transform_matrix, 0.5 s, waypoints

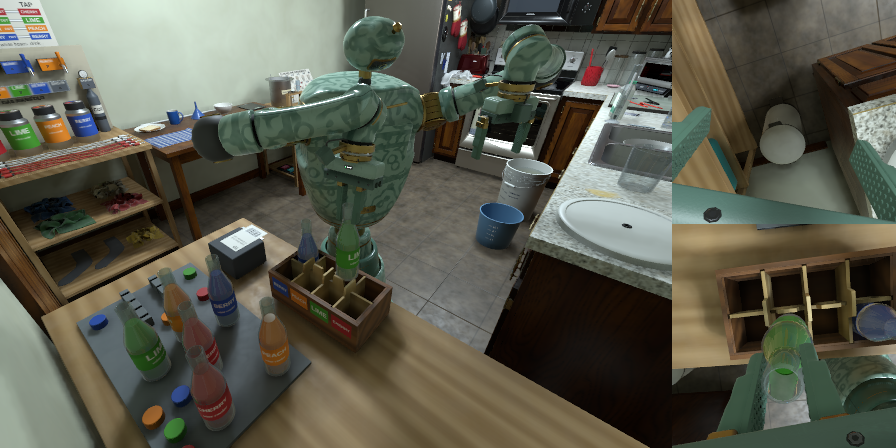R 461 -195 267, 13 -16 -98, -79 -62 -1, 26. L 427 199 349, 0 0 -100, 0 100 0, 110. Base. Camera 979 -406 615, -79 28 -55, 33 94 0
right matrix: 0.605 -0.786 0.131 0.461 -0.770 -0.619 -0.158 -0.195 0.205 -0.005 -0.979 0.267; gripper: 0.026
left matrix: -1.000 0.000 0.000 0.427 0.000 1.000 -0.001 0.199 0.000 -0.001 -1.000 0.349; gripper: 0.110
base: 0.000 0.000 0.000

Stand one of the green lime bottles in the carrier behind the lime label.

right matrix: 0.605 -0.785 0.130 0.461 -0.769 -0.619 -0.159 -0.196 0.205 -0.003 -0.979 0.201; gripper: 0.015
left matrix: -1.000 -0.001 0.001 0.427 -0.001 1.000 -0.001 0.199 -0.001 -0.001 -1.000 0.349
